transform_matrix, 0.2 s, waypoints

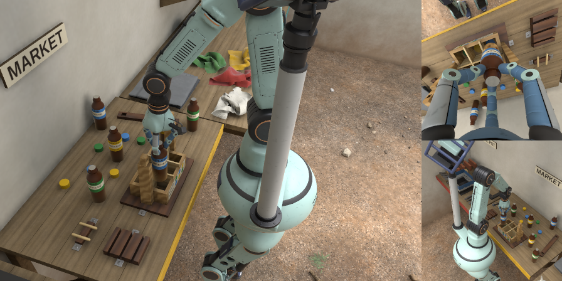R 299 85 256, 0 3 -100, 76 65 2, 25, tips 0 -20 146, 19 11 146, -17 10 146. Base. Camera -21 805 1041, 15 -71 -69, -96 -28 8
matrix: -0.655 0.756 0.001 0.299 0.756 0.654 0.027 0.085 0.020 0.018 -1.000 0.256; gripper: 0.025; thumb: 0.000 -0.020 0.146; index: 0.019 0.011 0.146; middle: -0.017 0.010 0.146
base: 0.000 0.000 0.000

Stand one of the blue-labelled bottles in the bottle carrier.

matrix: -0.655 0.756 0.002 0.298 0.755 0.655 0.027 0.084 0.020 0.019 -1.000 0.253; gripper: 0.010; thumb: 0.000 -0.010 0.141; index: 0.001 0.002 0.137; middle: -0.002 0.004 0.138
